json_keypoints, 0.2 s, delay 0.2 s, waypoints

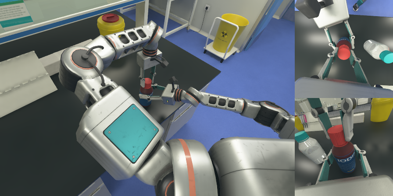R 582 357 101, 38 85 -35, 91 -41 0, 69. L 581 355 179, 1 0 -100, -59 81 -1, 42. Camera -15 385 769, 64 -4 -77, 2 -100 7
{"right": {"points": [536.4, 254.8, 142.8, 541.6, 375.6, 100.5, 623.2, 339.1, 100.9]}, "left": {"points": [580.6, 355.2, 298.6, 563.0, 379.7, 178.4, 599.7, 329.8, 178.8]}}

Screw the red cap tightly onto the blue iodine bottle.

{"right": {"points": [540.1, 252.6, 143.5, 520.5, 380.6, 100.5, 641.2, 333.5, 100.7]}, "left": {"points": [578.9, 354.8, 295.9, 552.2, 394.2, 175.9, 605.2, 315.2, 175.9]}}
